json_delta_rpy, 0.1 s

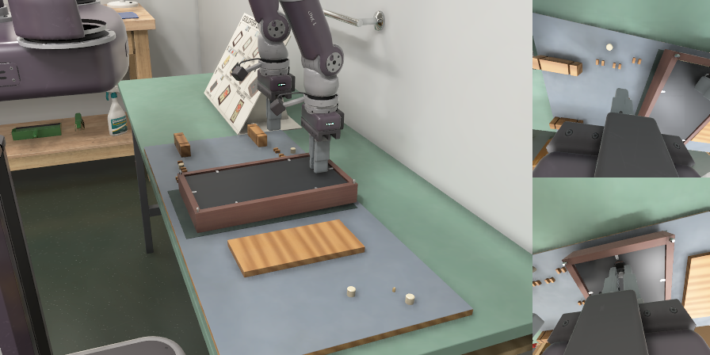R 514 -73 73, 1 1 -100, -4 -100 -1, 13. L 475 96 108, 0 0 -100, 1 -100 0, 0. Base. Camera 83 -976 524, 30 85 -44, 94 -33 0

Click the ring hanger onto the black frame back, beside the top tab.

{"right": {"position": {"x": 0.0, "y": 0.2, "z": -2.6}, "grip": 0.00}}
